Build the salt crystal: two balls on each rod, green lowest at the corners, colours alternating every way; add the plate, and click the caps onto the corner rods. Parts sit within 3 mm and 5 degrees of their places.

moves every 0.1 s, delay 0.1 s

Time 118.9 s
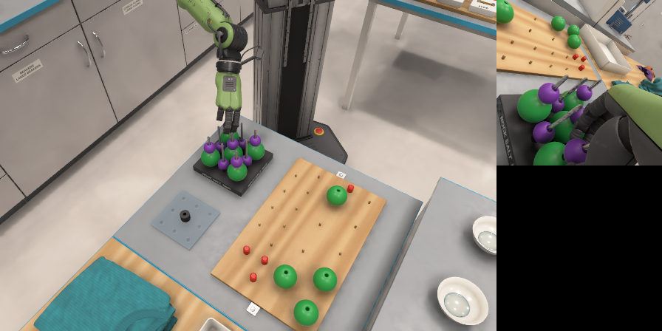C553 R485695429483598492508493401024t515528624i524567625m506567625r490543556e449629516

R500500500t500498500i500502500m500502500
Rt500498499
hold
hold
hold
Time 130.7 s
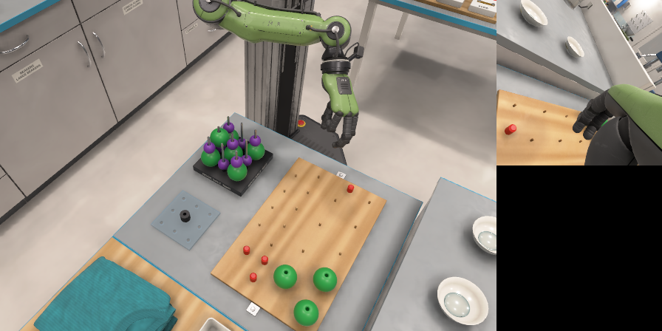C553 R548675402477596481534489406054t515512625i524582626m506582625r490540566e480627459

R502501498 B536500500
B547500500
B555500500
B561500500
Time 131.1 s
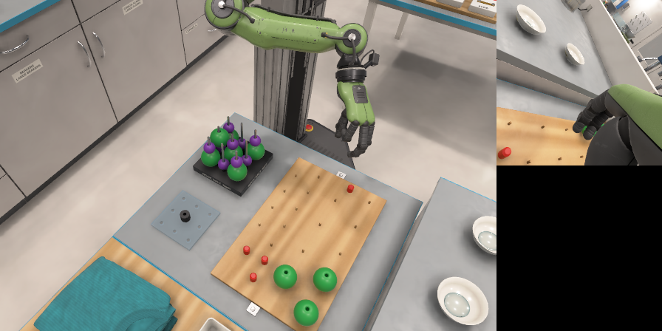C553 R555675395478596481533489406054t515512625i524582626m506582625r490540566e490627449

R501500500500501500500 B564500500
B566500500
R501500500500500500500 B564500500
B559500499
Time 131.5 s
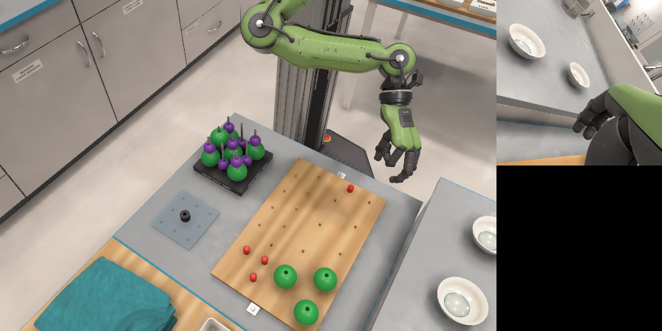C553 R578675375477596481533489406054t515512625i524582626m506582625r490540566e510627432

B551500499
B542500500
B531500500
B519500500
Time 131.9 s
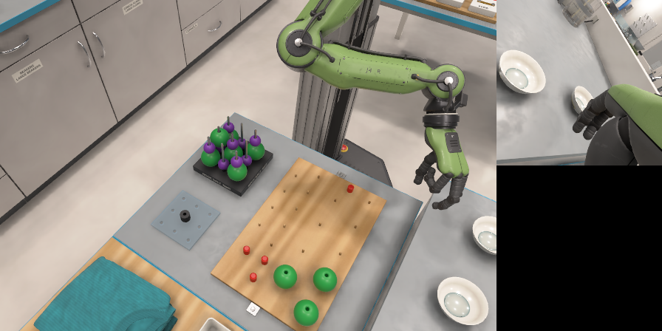C553 R594675361477596481533489406054t515512625i524582626m506582625r490540566e527627417

B508500499
B501500494
B499500484
B499500473
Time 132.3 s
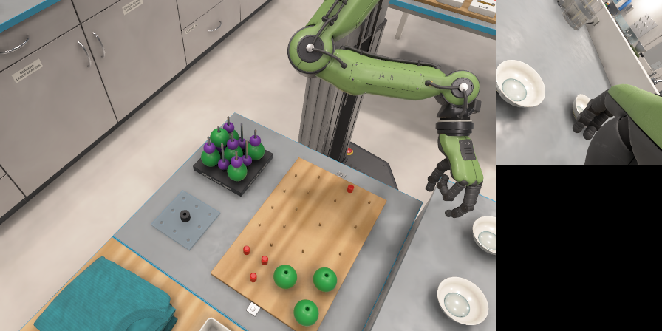C553 R598675356477596481532489406054t515512625i524582626m506582625r490540566e530627414

B500500464
R499501499 B500500456
B500500447
B500500440
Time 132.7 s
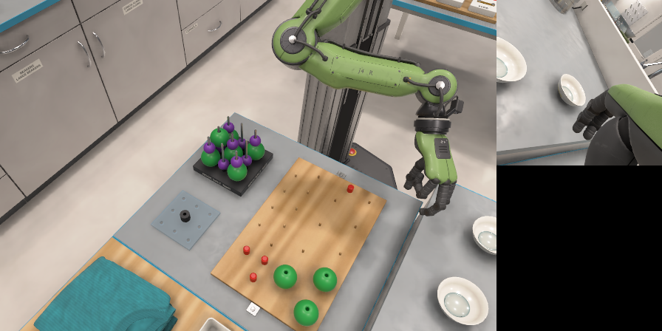C553 R587675357476596483525489404054t515512625i524582626m506582625r490540566e522627421

B500500433
B500500428
B500500424
R500499501 B500500421
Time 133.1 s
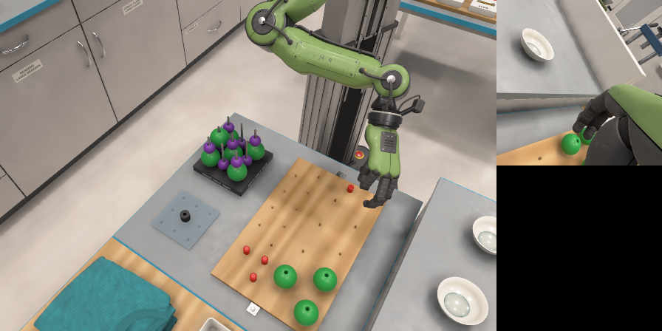C553 R557675363473596489504489401054t515512625i524582626m506582625r490540566e509626437

B500500418
B500500417
B500500417
R500500500 B500500419
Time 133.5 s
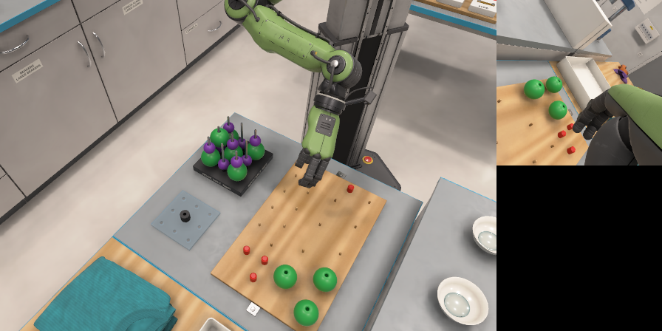C553 R531675375471596494483489402054t515512625i524582626m506582625r490540566e498626461

B500500423
B500500426
B500500431
B500500437
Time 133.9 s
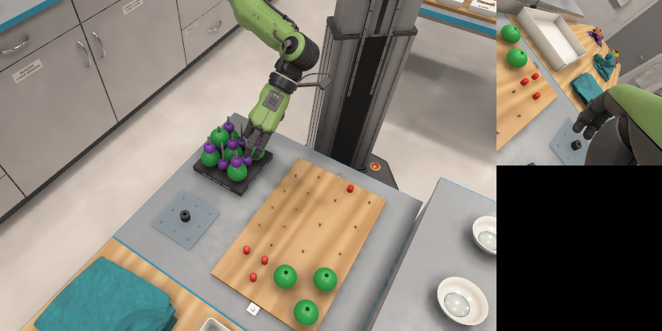C553 R504675394471596501460489409054t515512625i524582626m506582625r490540566e493626485

B500500444
B500500452
B500500461
R501499499 B500500470
